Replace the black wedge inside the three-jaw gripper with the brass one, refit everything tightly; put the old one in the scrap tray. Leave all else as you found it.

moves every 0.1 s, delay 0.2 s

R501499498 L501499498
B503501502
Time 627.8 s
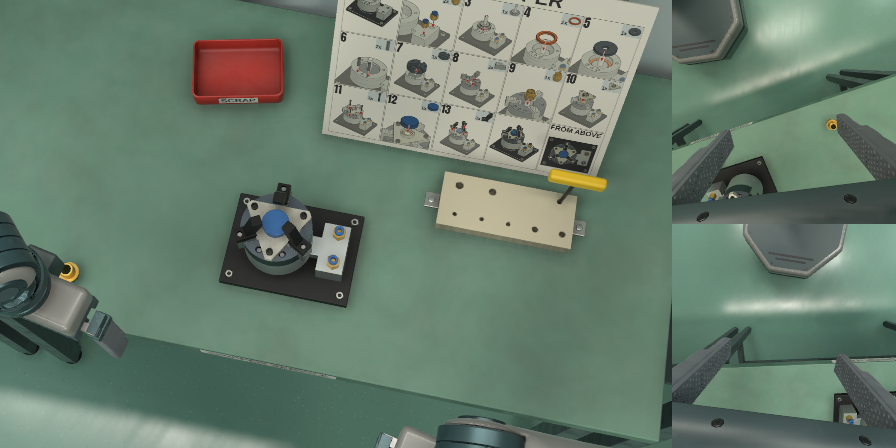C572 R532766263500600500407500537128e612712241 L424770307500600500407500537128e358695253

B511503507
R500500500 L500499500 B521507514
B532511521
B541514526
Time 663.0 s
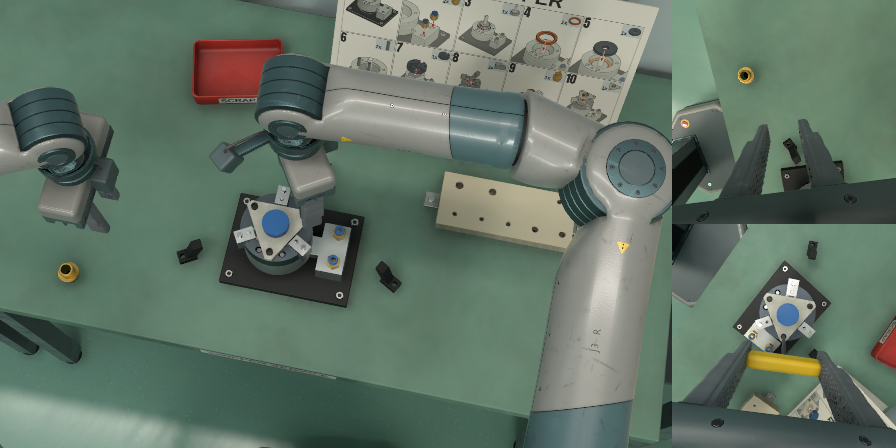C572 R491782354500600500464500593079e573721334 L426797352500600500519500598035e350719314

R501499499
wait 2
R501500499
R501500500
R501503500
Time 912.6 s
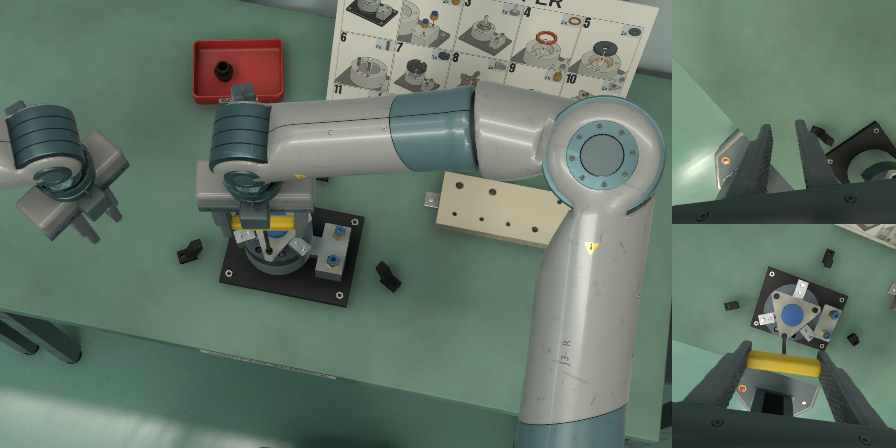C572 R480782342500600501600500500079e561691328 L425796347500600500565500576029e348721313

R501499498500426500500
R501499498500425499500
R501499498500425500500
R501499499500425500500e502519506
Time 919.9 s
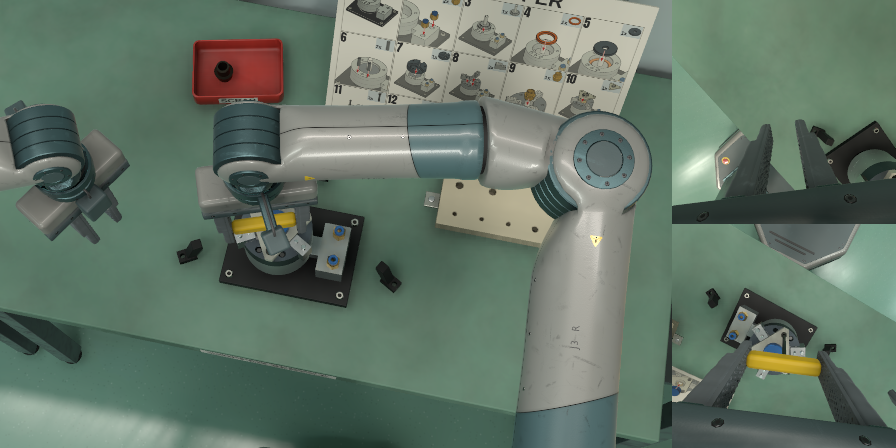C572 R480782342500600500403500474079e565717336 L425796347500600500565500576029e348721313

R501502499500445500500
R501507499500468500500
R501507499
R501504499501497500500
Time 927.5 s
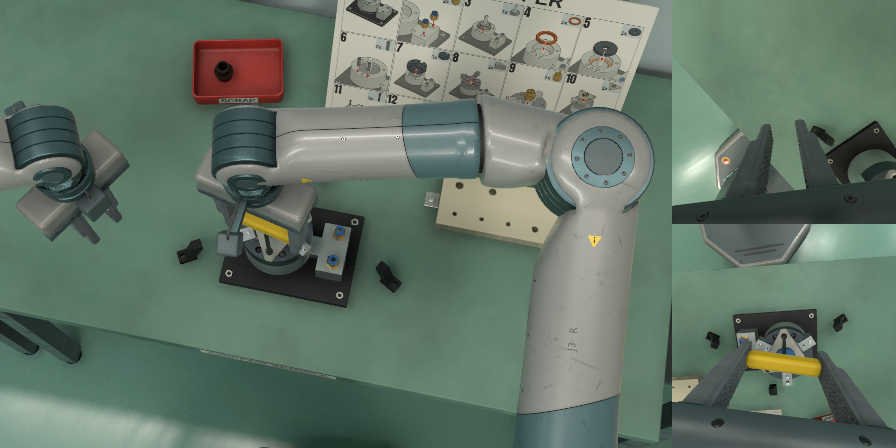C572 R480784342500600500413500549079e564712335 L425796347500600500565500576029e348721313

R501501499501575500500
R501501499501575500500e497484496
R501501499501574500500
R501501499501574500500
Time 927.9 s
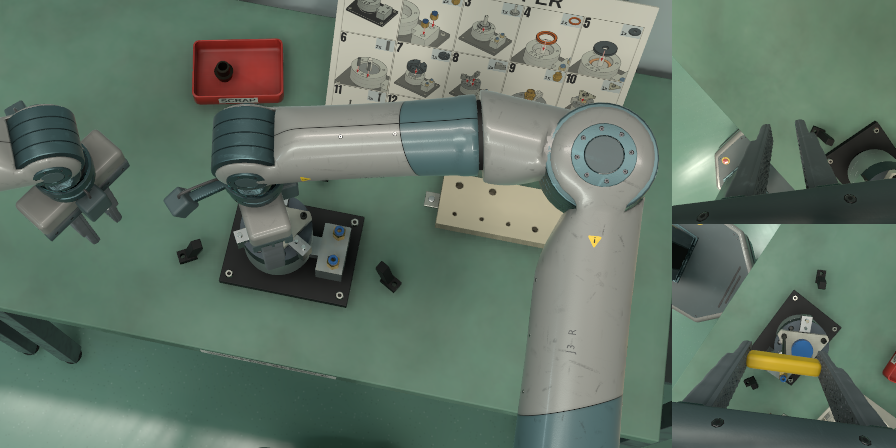C572 R480784342500600500480500598079e564707333 L425796347500600500565500576029e348721313

R501501499501574500500e495482495
R501501500501574500500
R501501500501574500500
R501501500501575500500e492479493
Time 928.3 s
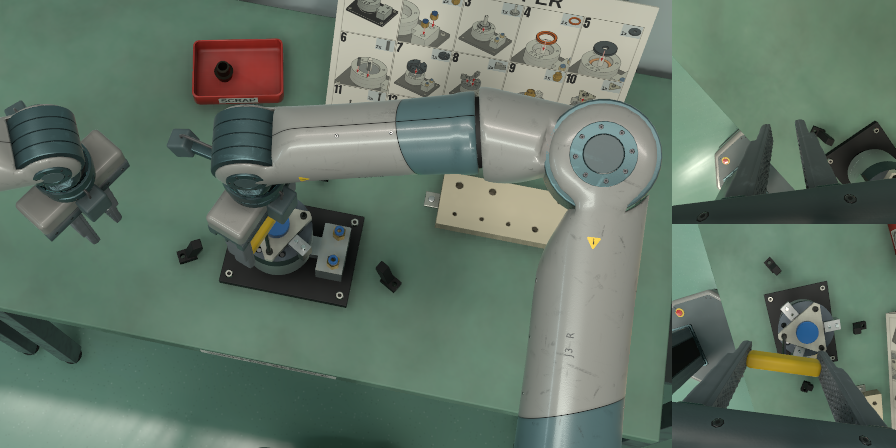C572 R480784342500600500561500579079e563701332 L425796347500600500565500576029e348721313

R501501499501577500500
R501501499501578500500
R501501499501578500500e489475490
R501501500500577500500
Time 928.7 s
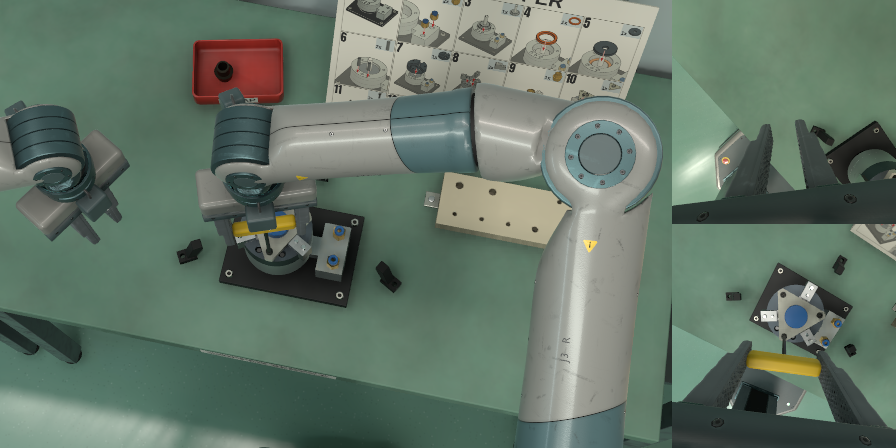C572 R480784342500600500600500505079e561694329 L425796347500600500565500576029e348720313

R501500500500570500500
R501496499500542500500
R501493499501507499500
R501492499501469500500
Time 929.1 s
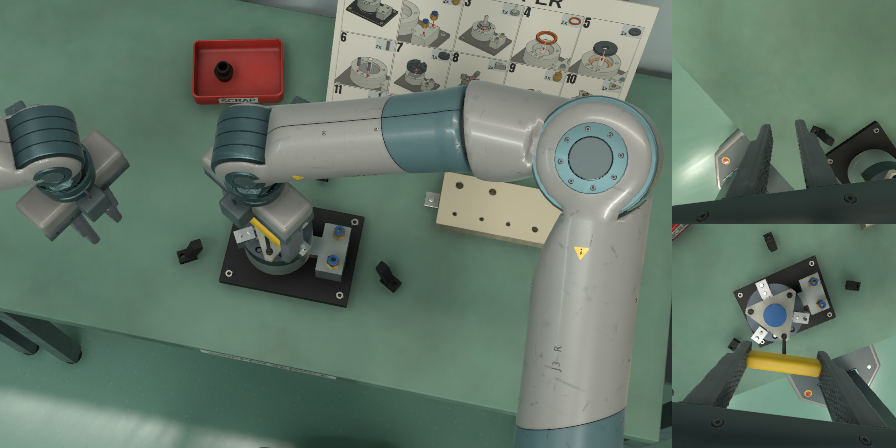C572 R480784342500600500574500433079e558685326 L425796347500600500565500576029e348720313

R501494499501444500500
R501498499500431500500
R501500499500427500500e508525511
R500500499500426500500
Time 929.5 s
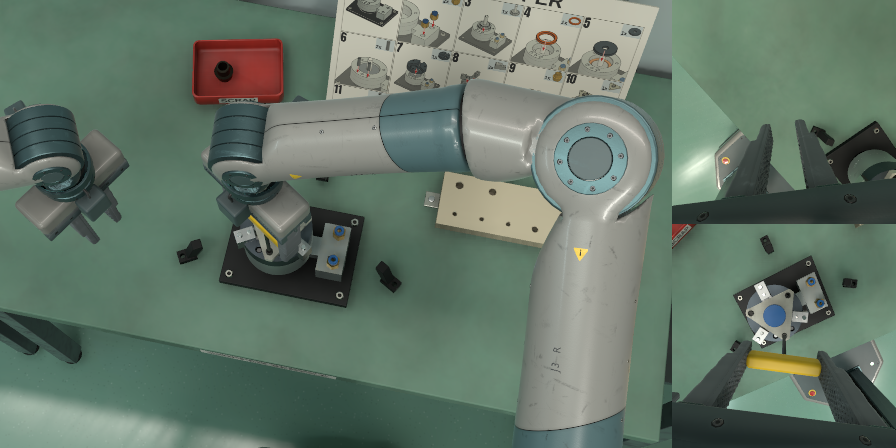C572 R480782342500600500577500437079e559686326 L425796347500600500565500576029e348720313

R500499499500425500500
R501499498500425500500
R501499498500425500500
R501499499500426500500e504522507
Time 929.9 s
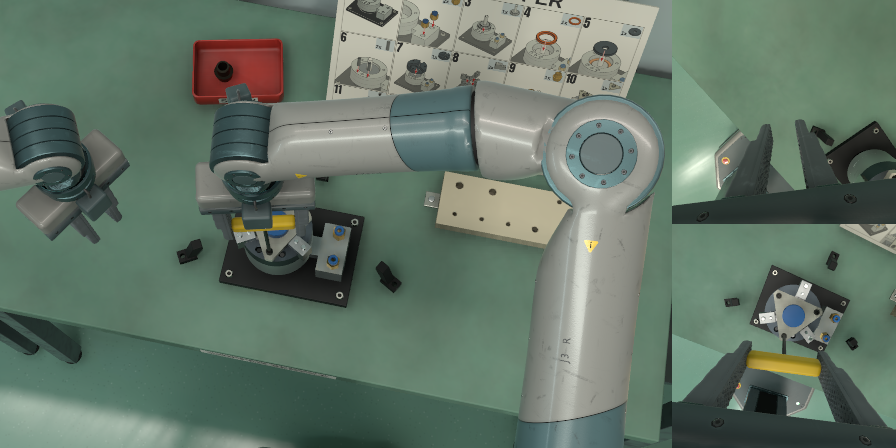C572 R480782342500600500598500517079e562694329 L425796347500600500565500576029e348720313

R501499499500426500500
R501499499500426500500
R501499498500425500500
R501500498500425500500e502518505
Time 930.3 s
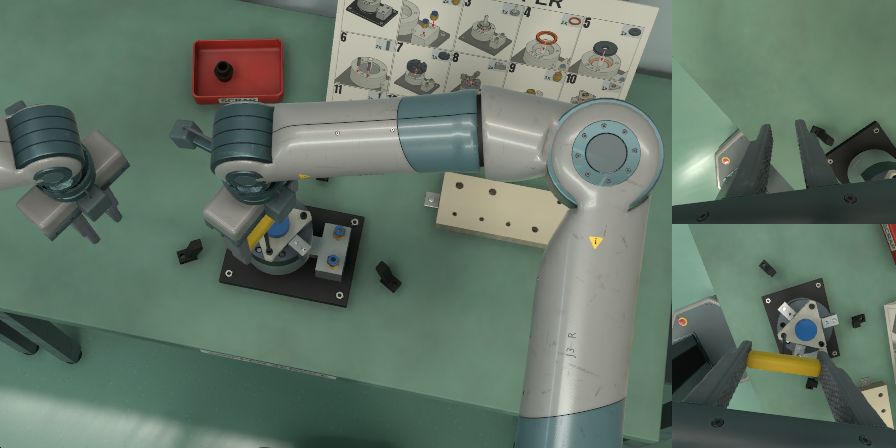C572 R480782342500600500550500587079e563701332 L425797347500600500565500576029e348721313

R501499499500425500500
R501499499500425500500
R501499499500426500500
R501499499500426500500
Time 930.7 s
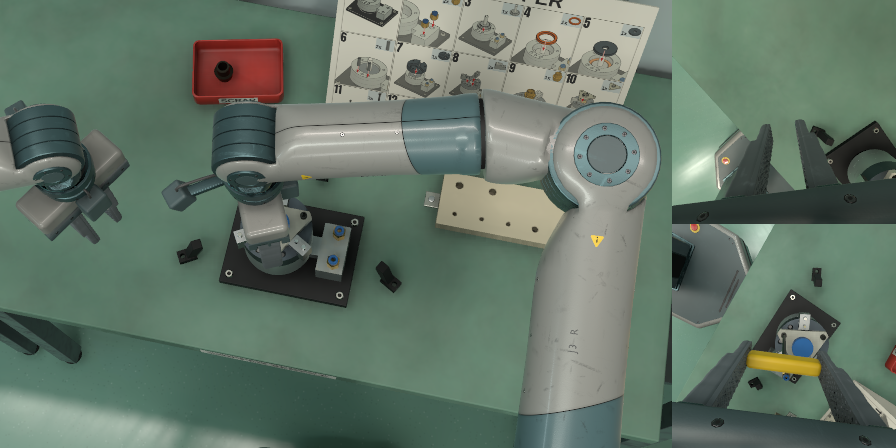C572 R480782342500600500466500594079e564707333 L425796347500600500565500576029e348721313

R501499499500426500500e500514503
R501499499501425500500
R501499499501425500500
R501499498501426500500
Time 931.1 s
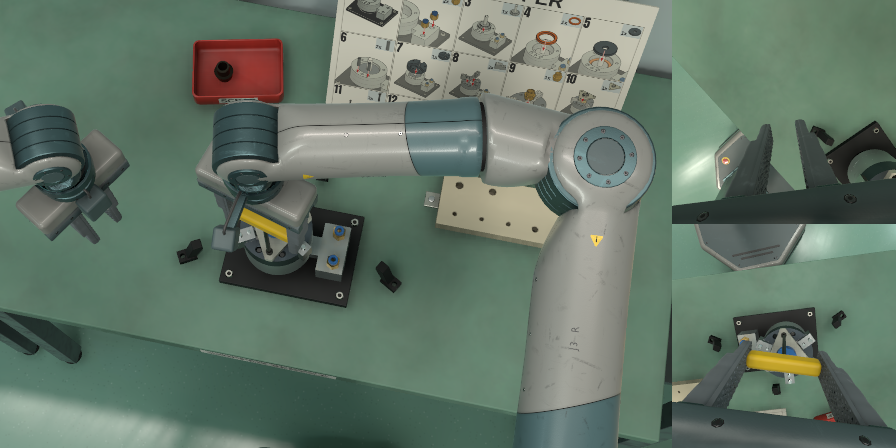C572 R480782342500600500411500545079e565713335 L425796347500600500565500576029e348721313

R501499498500428499500
R501499499500429499500e498509502
R501500499500431499500
R501503499500449500500
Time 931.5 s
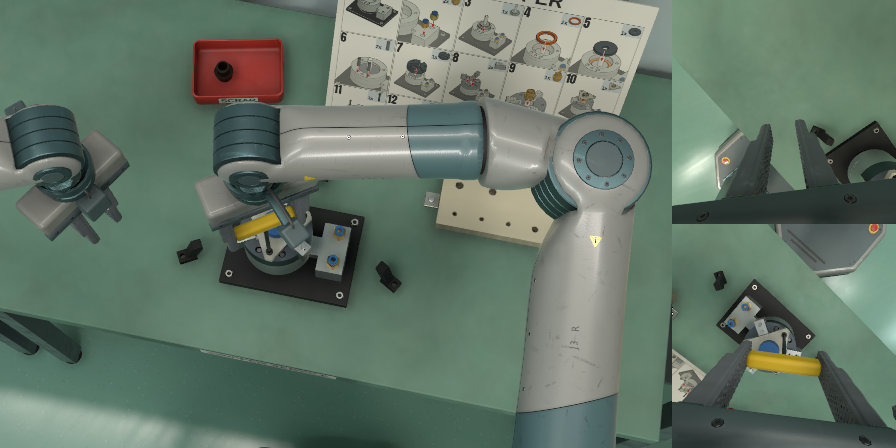C572 R480782342500600500413500451079e565717336 L425796347500600500565500576029e348721313

R501507499
R501506499
R501504499501498500500
R501501499
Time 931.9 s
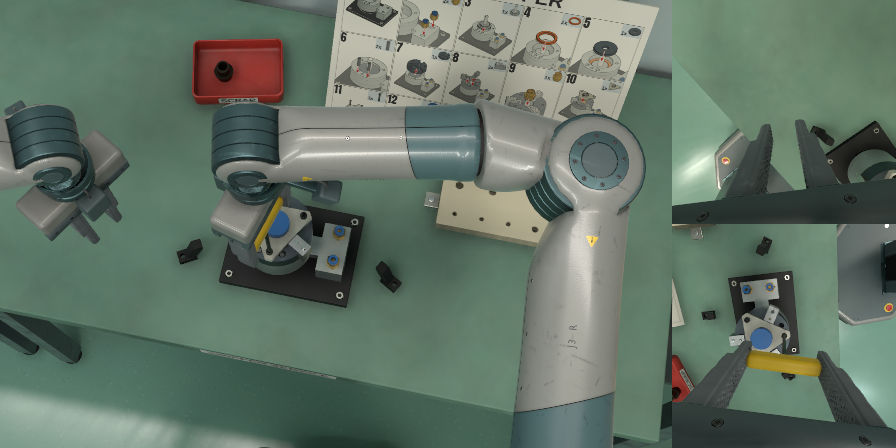C572 R480783342500600500459500409079e565720336 L425796347500600500565500576029e348721313

hold
hold
R501501499500524500500
R501501499500547500500
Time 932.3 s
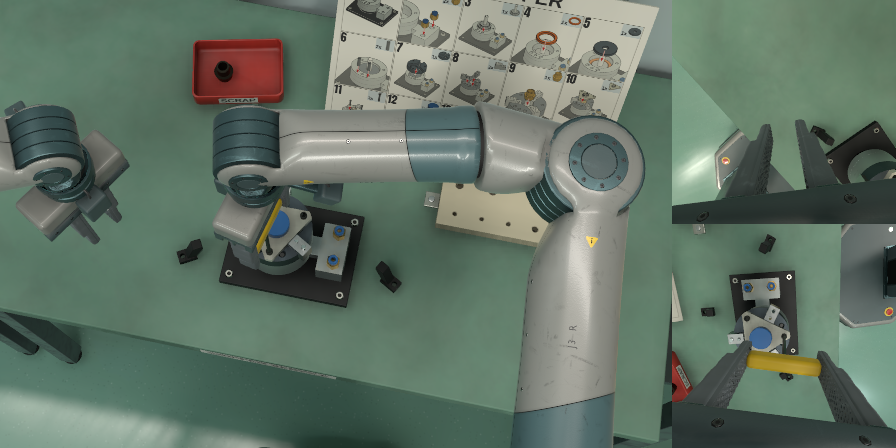C572 R480784342500600500461500408079e565721336 L425796347500600500565500576029e348721313

R501501499500567500500
R501501499500572500500e500492499
R501501499500574500500
R501501499500574500500
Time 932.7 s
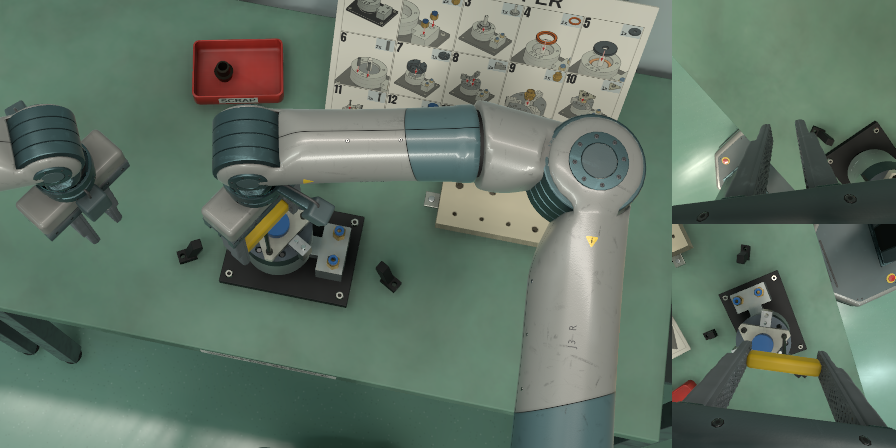C572 R480784342500600500427500431079e565720336 L425796347500600500565500576029e348721313

R501501499500574500500e500489498
R501501498501574500500
R501501498501574500500
R501501499501574500500
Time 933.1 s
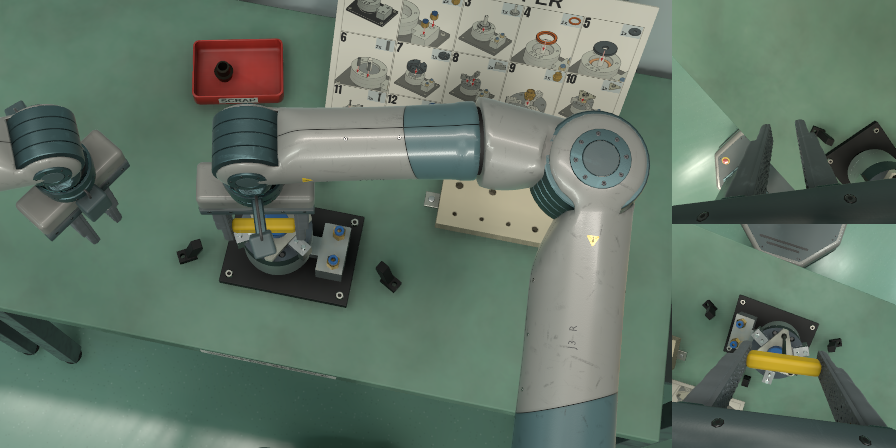C572 R480784342500600500400500509079e565716335 L425797347500600500565500576029e348720313

R501501499500574501500e501487497
R501501499500574501500
R501501499500574501500
R500501499500574500500
